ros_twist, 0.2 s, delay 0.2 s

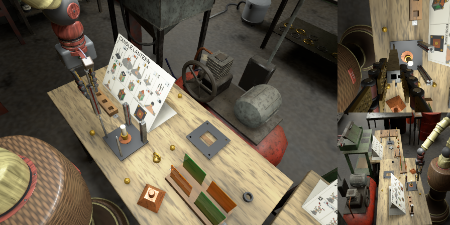R 385 66 338, 1 0 -100, 98 -21 1, 21. Camera 139 -424 863, 51 34 -79, 61 -79 6

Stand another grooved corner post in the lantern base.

twist: {linear: {x: 0.000, y: 0.002, z: 0.000}, angular: {x: 0.00, y: 0.00, z: 0.00}}
gripper: {position: 0.012}
